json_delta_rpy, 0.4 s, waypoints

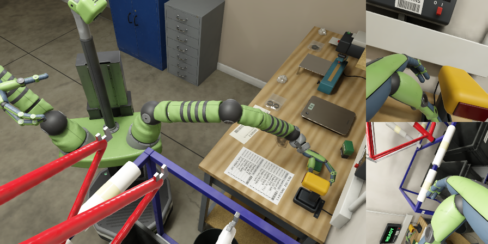R 361 -84 684, -1 99 -17, 93 -5 -36, 118, tips 15 -28 141, 23 110 144, 6 110 144. L 473 952 111, 78 -13 -62, -35 -90 -25, 89, tips 15 12 144, 23 -92 144, 6 -92 144. Camera 1038 237 1270, -66 10 -75, 15 99 1

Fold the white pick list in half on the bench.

{"right": {"position": {"x": 0.1, "y": 0.0, "z": 0.0}}, "left": {"position": {"x": -8.6, "y": 4.5, "z": 8.2}, "grip": 0.74, "thumb": {"thumb_x": 0.2, "thumb_y": -1.2, "thumb_z": -0.8}, "index": {"index_x": 0.1, "index_y": 0.3, "index_z": -0.2}, "middle": {"middle_x": -0.1, "middle_y": -0.2, "middle_z": -0.3}}}
